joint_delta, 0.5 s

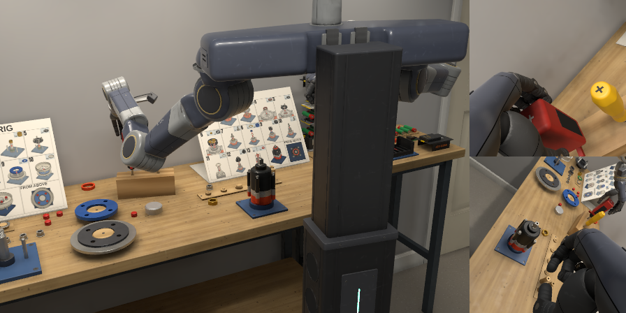R joints 50 82 -70 80 112 -92 -62, 477 -190 306, -1 -1 -100, -9 100 0, 7, tips 18 31 106, 18 63 108, 6 44 74, -10 40 66, -21 39 59. L joints 41 58 -35 56 43 -67 -19, 665 391 190, 6 -1 -100, -99 12 -6, 62, tips 15 -8 124, 21 -85 126, 4 -85 125, -12 -86 122, -28 -88 109. Torso joints 668. Base. Camera -989 464 743, 91 -23 -36, -26 -97 -2

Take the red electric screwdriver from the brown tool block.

R500500500500500500500499t500499501i500500500m500499499r500500500l500500500 L495471500476495543476501t500500500i500500500m500500500r500500500l500499500 B500500500
